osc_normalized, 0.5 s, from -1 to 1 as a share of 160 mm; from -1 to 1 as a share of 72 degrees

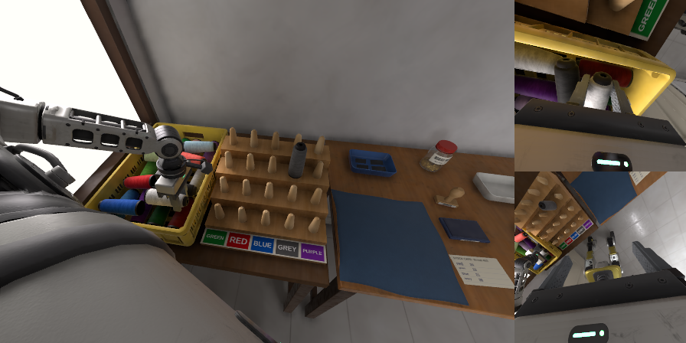R 396 -73 571, 0 0 -100, 0 -100 0, 110. L 254 419 83, -15 3 -99, -89 -45 12, 38. Base. Head 34 48. Camera 105 44 584, 56 37 -74, 56 -83 0

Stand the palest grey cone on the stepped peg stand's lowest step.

[0.000, 0.000, 0.000, 0.000, 0.000, 0.000, -1.00, 0.335, -0.280, 0.431, 0.048, -0.180, 0.136, 0.49, 0.000, 0.000, 0.000, 0.000, 0.000]
